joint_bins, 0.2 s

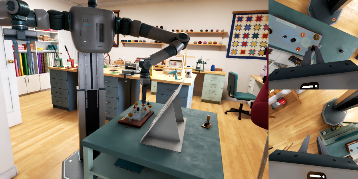R joints 70 76 -68 136 -91 95 -133, 402 -379 337, 0 0 -100, -20 98 0, 33. L joints 72 59 -121 133 -133 66 -18, 342 297 87, 0 1 -100, -96 27 0, 17. Torso joints 926. Base. Camera 1350 -190 442, -90 37 -24, 37 93 4

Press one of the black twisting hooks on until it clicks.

128 128 128 128 128 128 128 65 128 128 128 128 128 128 128 0 128 128 128 128
